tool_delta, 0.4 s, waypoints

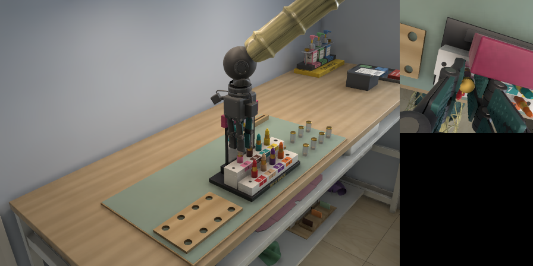R 91 514 973, 0 100 0, 69 0 73, 16. Base. Camera 1519, -2 44 90, 100 5 0

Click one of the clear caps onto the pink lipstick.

R499500523501500500484 B500500500
